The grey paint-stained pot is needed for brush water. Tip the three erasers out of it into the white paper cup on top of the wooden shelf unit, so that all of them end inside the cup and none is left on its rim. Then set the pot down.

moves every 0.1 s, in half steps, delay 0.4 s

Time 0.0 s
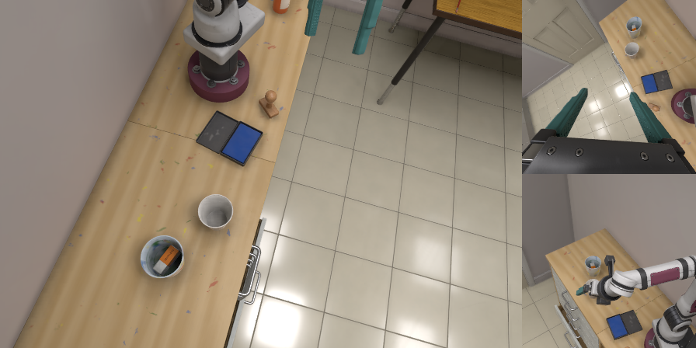C568 R532599343495586449434536566080

hold
R500500496
R498504479495498504500
R492510451491496509500
R484516418486494515500
R472520387480490521500
R460530363478486529500
R442542346479482536500
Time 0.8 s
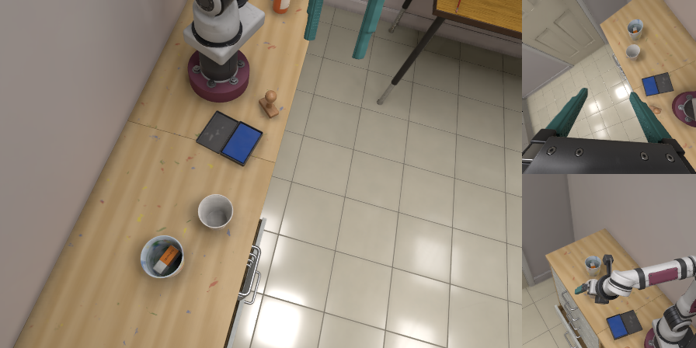C568 R532600340494585447433536565080

R421556338482476540500
R404570341487470543500
R388590355494466542500
R372612376502462539500
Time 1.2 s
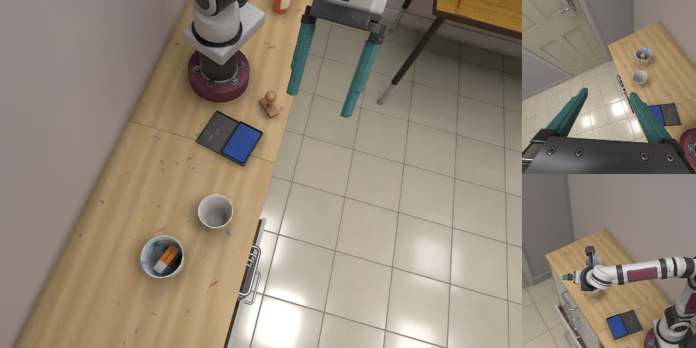C568 R525606315485576437422530555080

R365628408510460534500
R364640441514458525500
R372646477519458516500
R385642509519462507500
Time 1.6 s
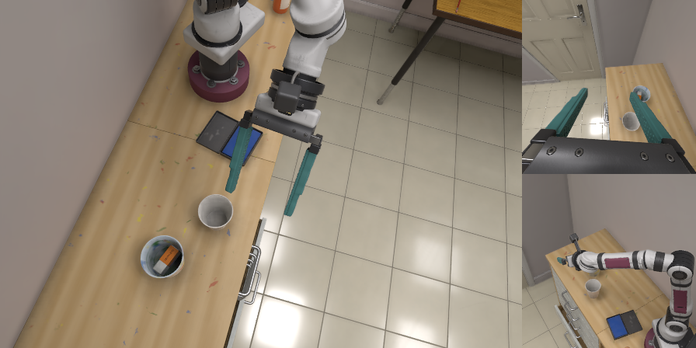C568 R503623283478567429407507535080

R403628531518464500500
R424610547515468492500
R446590553512474490500
R464568549508482488500
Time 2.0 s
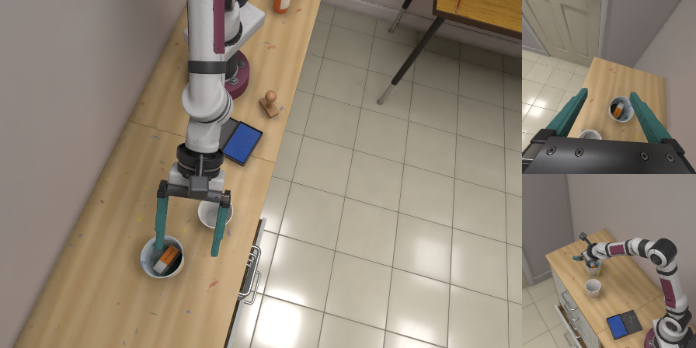C568 R476653273489573433401489505080

R478546538505488491500
R489528526503492495500
R496514512
hold
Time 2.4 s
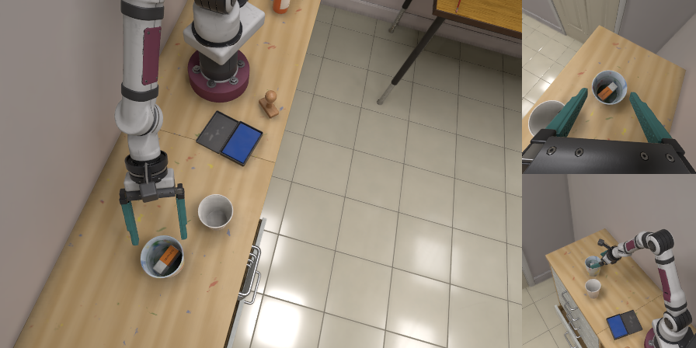C568 R462674283507579439402496482080

R500500500
hold
R501502498501500498500
R506530479
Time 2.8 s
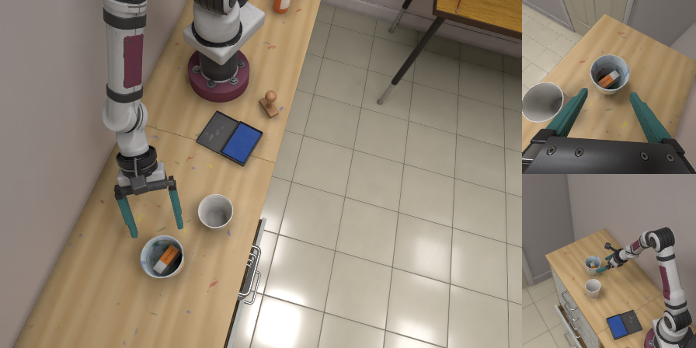C568 R460679287513580441403500477080

R513564453
R516576443
R514572446
R508556457
R507540470
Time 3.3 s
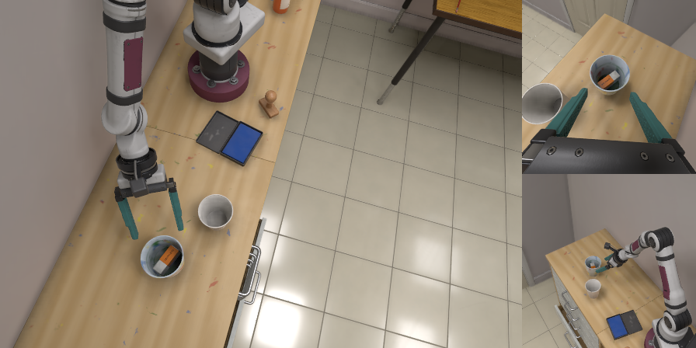C568 R460682286514580441403500477080

R503522481
R502508492500500500500
hold
R500500500500500500496
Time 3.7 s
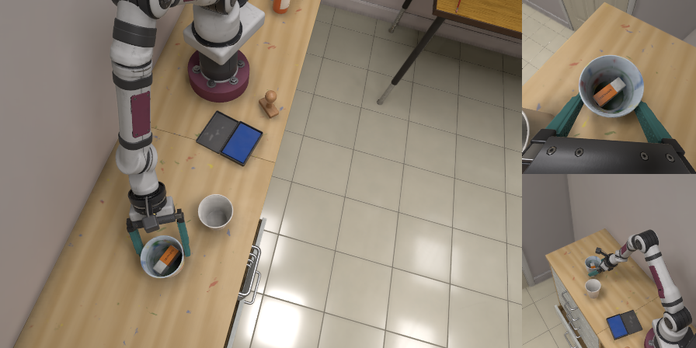C568 R463697275514580442403501477080

R500500500
hold
R500500500500500500496
R500500500500500500496
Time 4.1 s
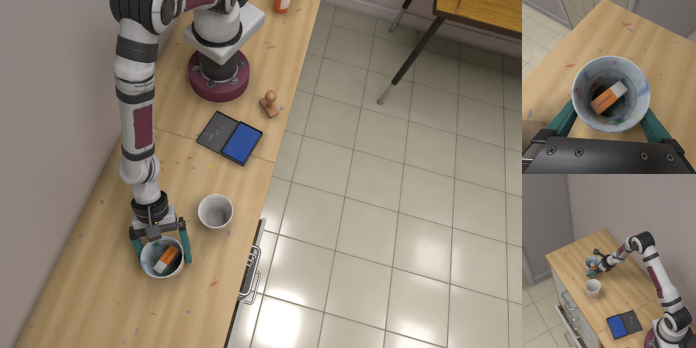C568 R463699273514580442403501477080

hold
R500500500500500500496
hold
R500500500500500500505
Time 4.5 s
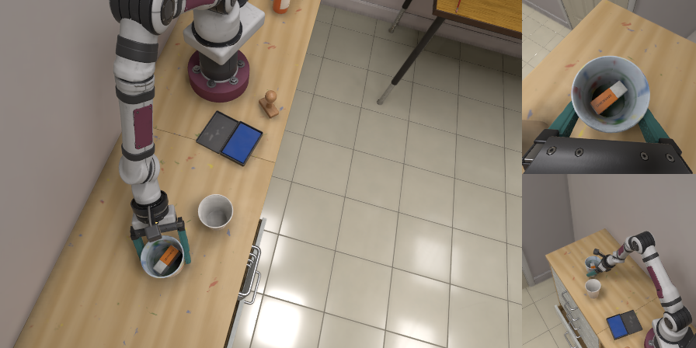C568 R463699273514580442403501478075

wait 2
R501466503
R506432505503502499500
R511426510509502496500
R514434512511502492500
R515444514514504489500
R519450519518506487500
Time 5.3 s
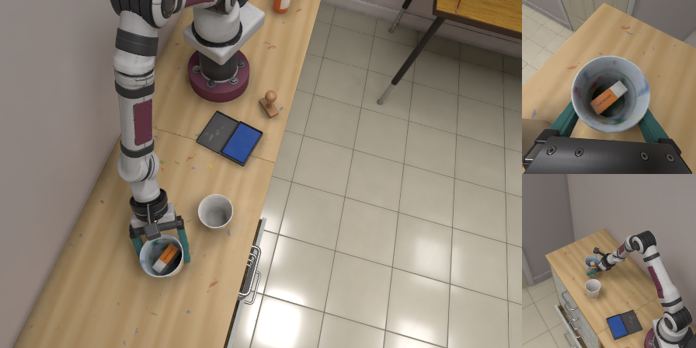C568 R463695273514580442403501478074

R525450526522508484500
R533448533525510481500
R542448542529510479500
R548452547532510478500
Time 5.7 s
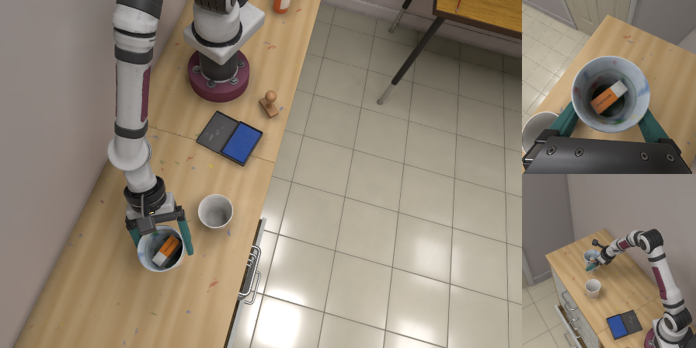C568 R467682276517584448402508481074

R552460551532510476500
R556468553531510475500
R559476552530510473500
R560484553530510473500
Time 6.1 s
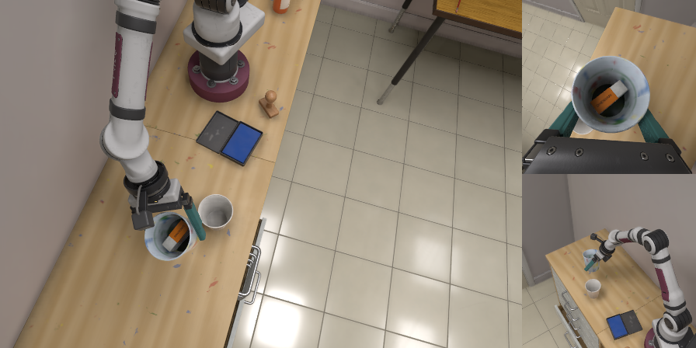C568 R474671283526589463404524490074

R560492553530510473500
R560500553530510473500
R559508552528512472500
R558516550527512469500
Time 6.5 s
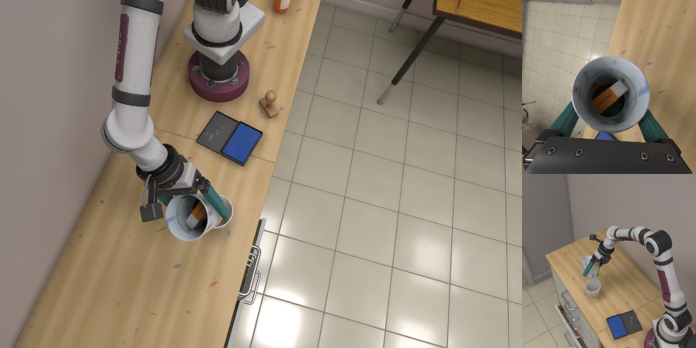C568 R486665294540589479409542505074

R553524545527510469500
R549530541526510471500
R542538537524510472500
R534542531520508474500
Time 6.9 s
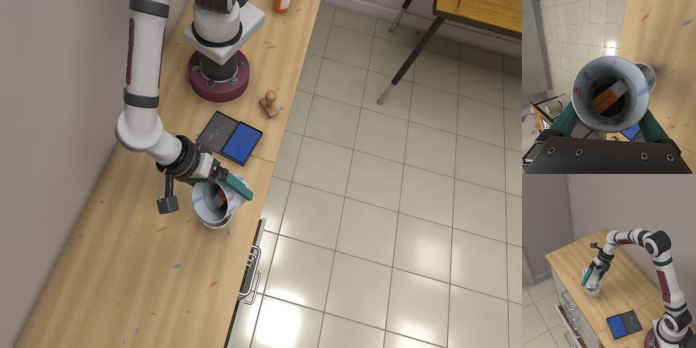C568 R499665305556583492420556522074

R520530517512506486500
hold
hold
hold
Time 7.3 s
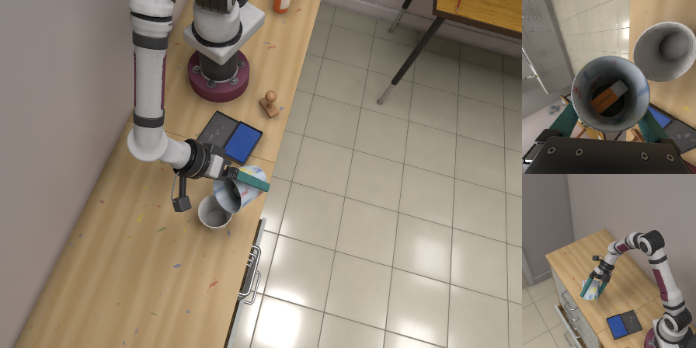C568 R509673313572570501435566538074

R497496501508500488492
R496492500516500477500
R495490497519500472500
R496490495518500473500
R496490495520500474500
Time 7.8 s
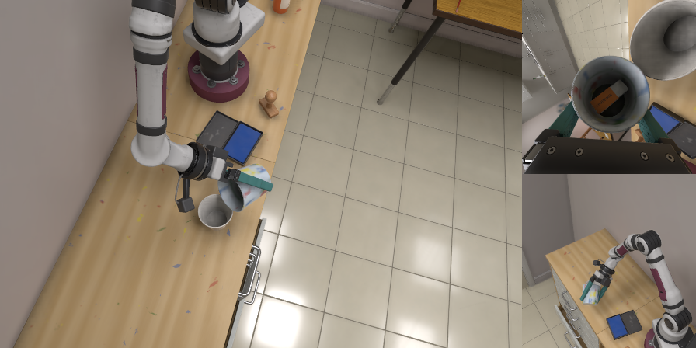C568 R510675314574567502438567541074

R494488495520502474500
R492486494520502474500
R493486492520500474500
R491486491520500474500
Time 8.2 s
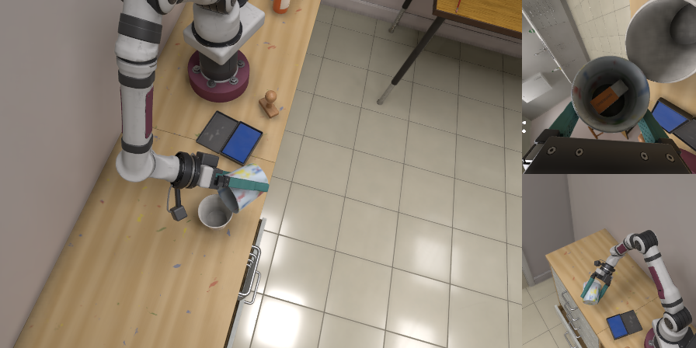C568 R509673314585552510451572550074

R490488493519500476500
R493492496511500483500
hold
hold
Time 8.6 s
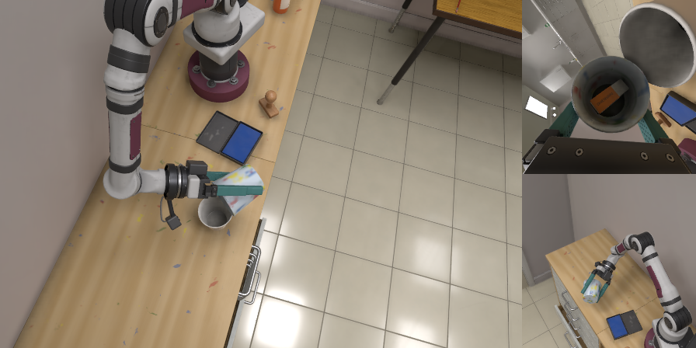C568 R508671312593533516465571560074

hold
hold
hold
hold
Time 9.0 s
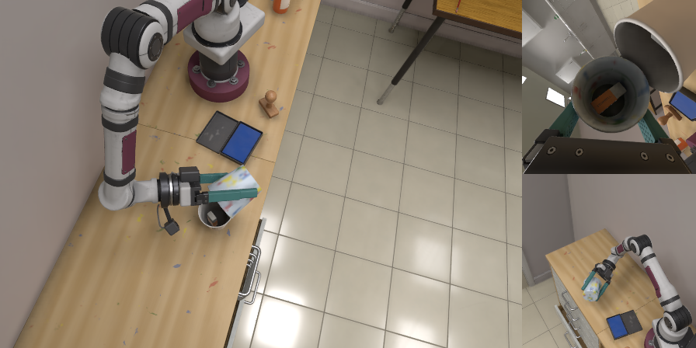C568 R506669311596520518473570566074

hold
hold
hold
hold
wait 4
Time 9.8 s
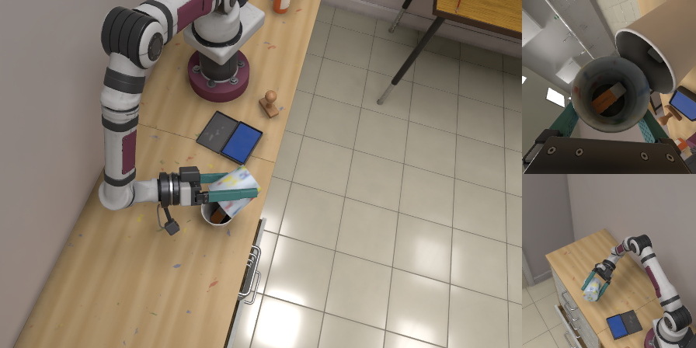C568 R506669311596520518473570566074

hold
hold
hold
hold
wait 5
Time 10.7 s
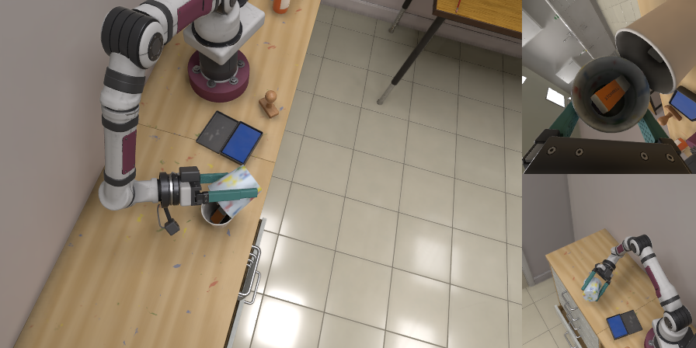C568 R506669311596520518473570566074

hold
hold
hold
hold
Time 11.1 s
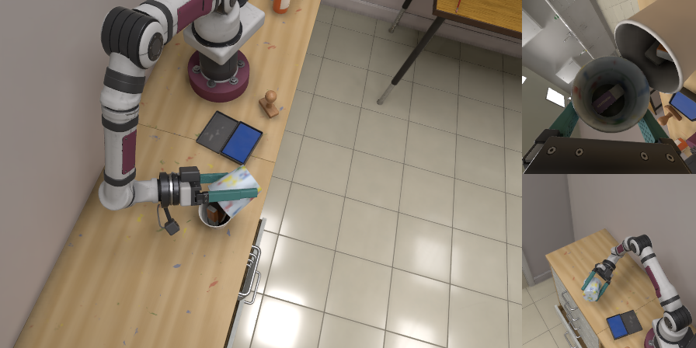C568 R506669311596520518473570566074

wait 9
R496496495509500491500
R492494494516500481500
R493496496512500486500
R496498498
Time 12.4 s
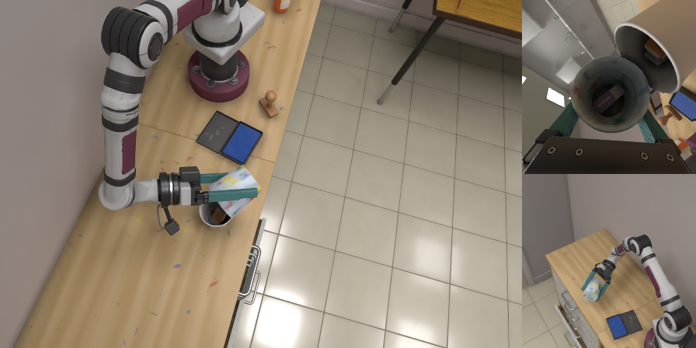C568 R506669311596520518473570566074

hold
hold
hold
hold
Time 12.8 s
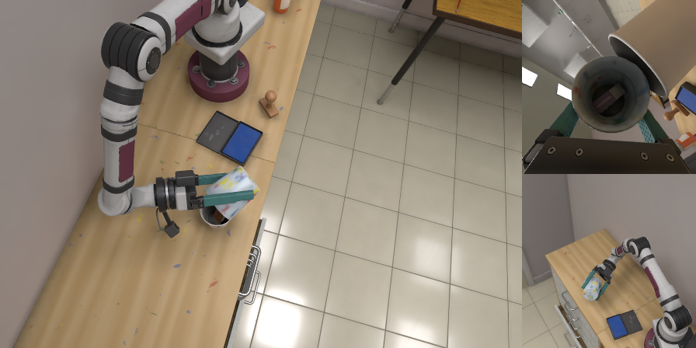C568 R505668311598510519479567571074

hold
hold
hold
hold
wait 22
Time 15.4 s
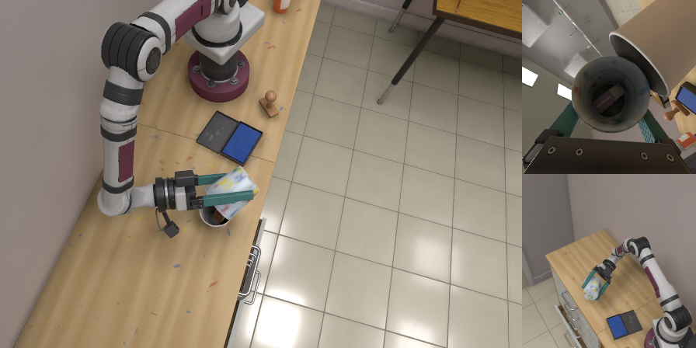C568 R505668311598510519479567571074

hold
hold
hold
hold
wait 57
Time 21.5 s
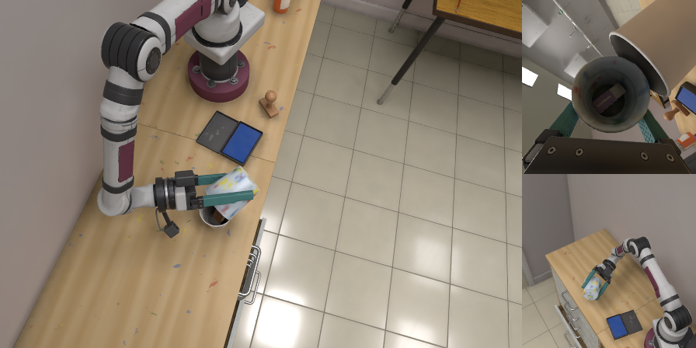C568 R505668311598510519479567571074

hold
hold
hold
hold
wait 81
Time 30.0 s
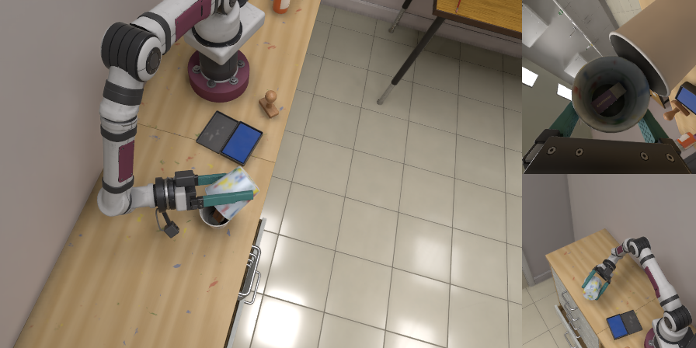C568 R505668311598510519479567571074

hold
hold
hold
hold
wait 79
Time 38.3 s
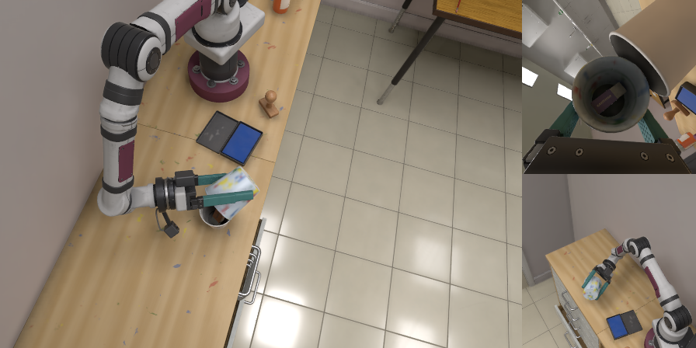C568 R505668311598510519479567571074

hold
hold
hold
hold
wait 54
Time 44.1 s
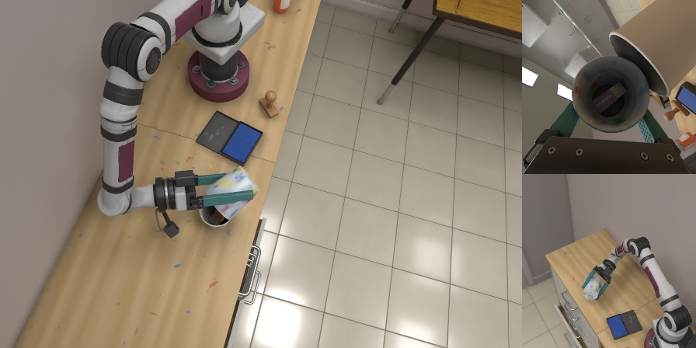C568 R505668311598510519479567571073

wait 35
R500500500501500498509
hold
hold
hold
R500500500500500500509
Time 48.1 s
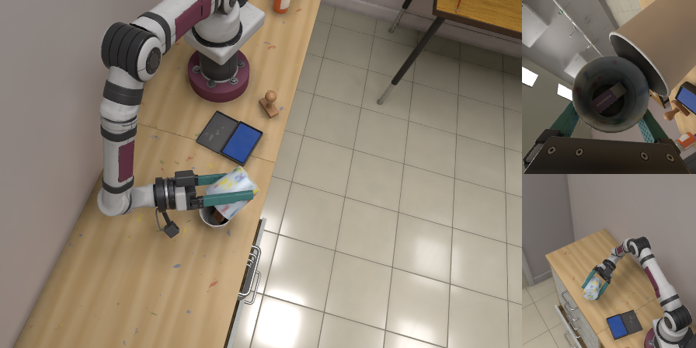C568 R505668311598510519479567571073

hold
hold
hold
hold
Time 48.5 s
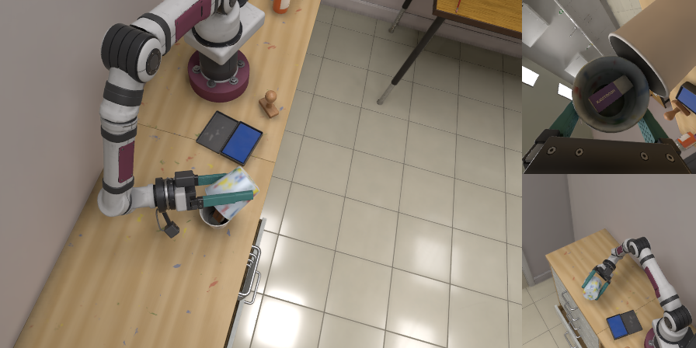C568 R505668311598509519479567572074

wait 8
R492490494492498512506
R482482486482494522500
R478482482476492528500
R477488479476490528500
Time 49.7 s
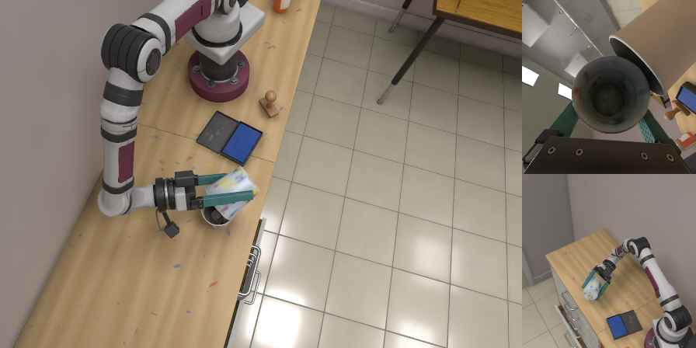C568 R505668311598509519479567572074

R473492477476490530500
R472496476474492529500
R471498474472494528506
R469500473472492528500
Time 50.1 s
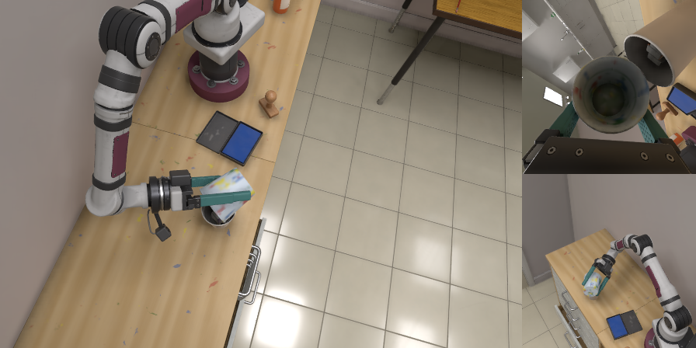C568 R502665308595524521468570563074

R467504472472492528500
R466508469472492528500
R465510468472494528500
R465512468471494526500
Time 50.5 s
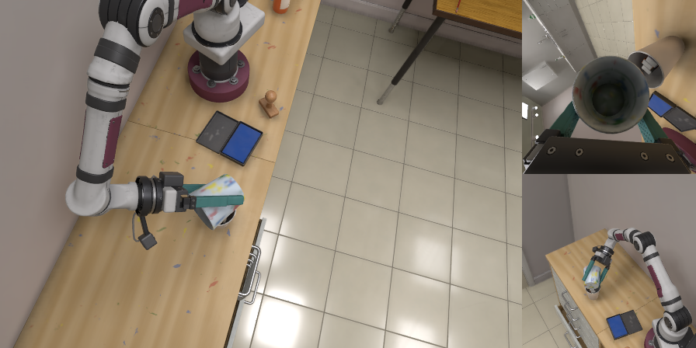C568 R496664303586548520449572548073

R465516468471494526500
R466518469470494527500
R466518469470494527500
R467520467468494527500
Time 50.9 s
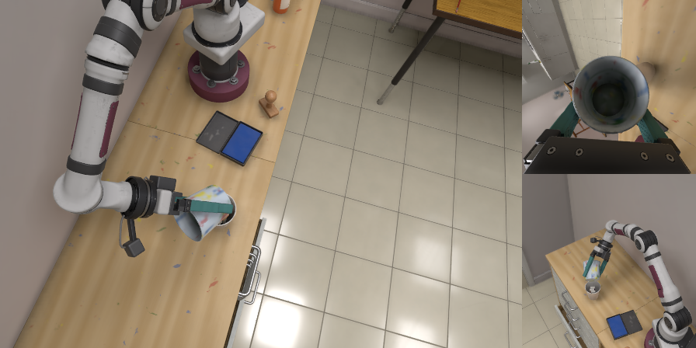C568 R489666297573568513432567530073

R467524467468494527500
R468524470469494525500
R470526471469494525500
R470528471469494525500
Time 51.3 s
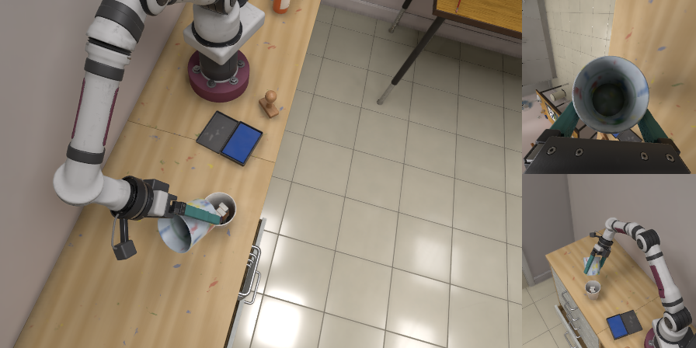C568 R481669290558581500419558513073

R473530470468494524500
R474532471468496524500
R475534474468496524500
R478534477466496523500
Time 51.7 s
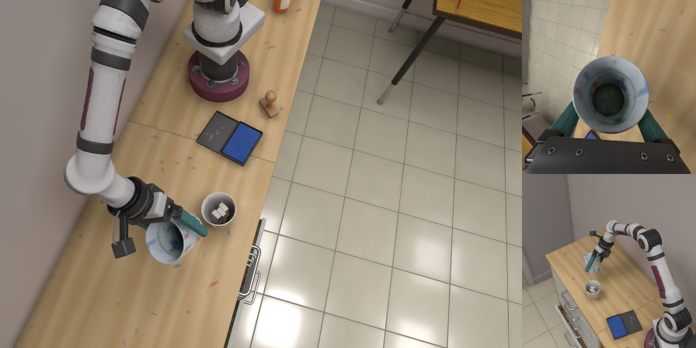C568 R474675284543589483410543497073

R481534479469496520500
R484534483475496519500
R487534486479496514500
R488534489483498511500
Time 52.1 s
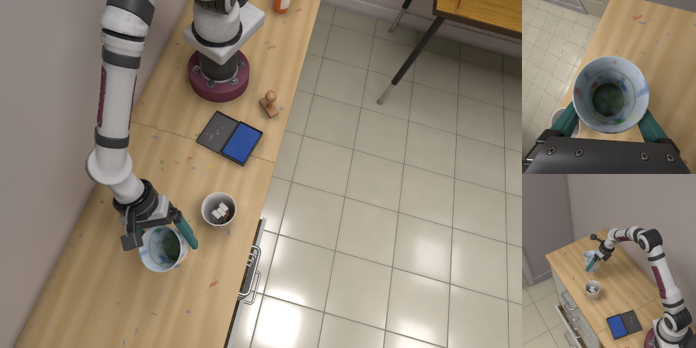C568 R469681278528589464404524485073

R491536491487498509500
R492538494489498508500
R494538495493498505500
R496534495
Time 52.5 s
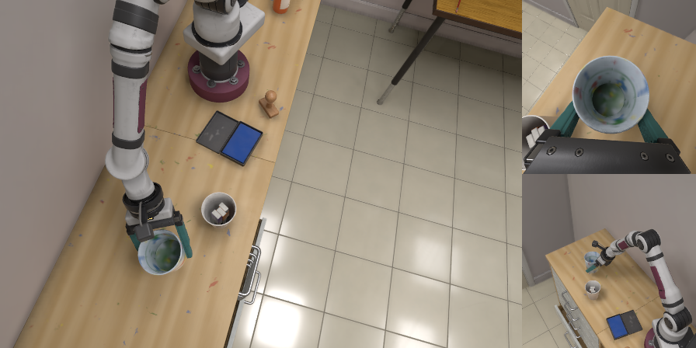C568 R465689274518583448403508479073

R499522497
hold
hold
R500500500500500500510
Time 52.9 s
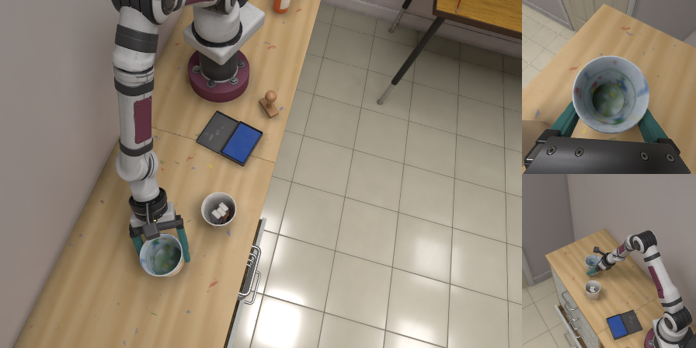C568 R463697273514580442403501478073

hold
hold
R500500500
hold
